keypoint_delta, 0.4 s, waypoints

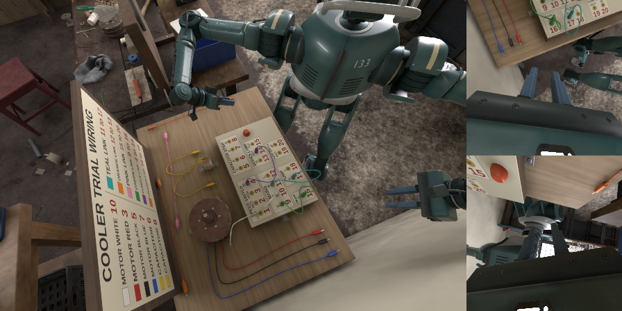R -70 685 545, 73 61 30, -59 35 72, 25. L 395 618 131, -51 85 12, 22 0 97, 25. Base. Camera 1598, -7 91 41, 100 8 0

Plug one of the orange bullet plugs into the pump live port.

R457597614497506490518474508 L500500500500500500500500500 B500500500
